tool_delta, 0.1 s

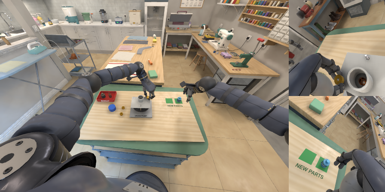R 294 483 465, 0 100 0, 12 0 99, 59, tips 14 9 124, 24 84 126, 6 83 125, -10 40 66, -21 39 59. L 27 515 490, 0 100 0, -73 0 68, 15, tips 16 -32 124, 24 -63 125, 5 -62 125, -10 -43 55, -22 -42 51. Base. Head 22 46. Camera 646, 0 72 70, 100 0 0

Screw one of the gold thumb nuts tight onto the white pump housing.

R500499500500500500499t500500500i500500500m500501500r500500500l500500500 L501499499499500545485t499483495i498509497m500508496r500500500l501501501
